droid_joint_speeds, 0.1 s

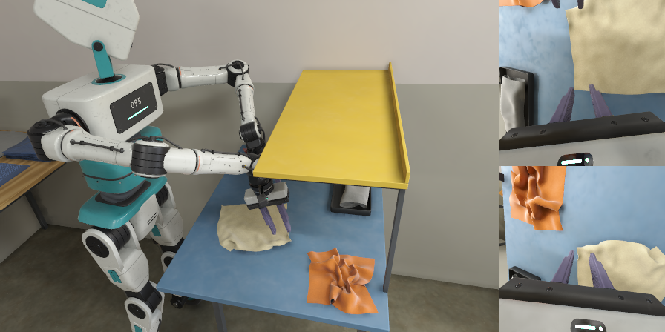R joints 88 2 -118 60 94 -52 136, 593 10 63, 24 11 -96, -94 -23 -26, 38. L joints 87 39 -113 101 65 -61 6, 515 186 63, 29 2 -96, -88 -40 -27, 38. Torso joints 409. Base. Camera 887 -815 841, -36 77 -52, 92 37 -9

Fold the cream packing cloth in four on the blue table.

[0.01, 0.07, 0.09, 0.05, 0.03, -0.10, -0.75, 0.70, 0.03, 0.00, 0.02, 0.05, 0.10, -0.07, -0.02, 0.70, 0.000, 0.000, 0.000, 0.00]
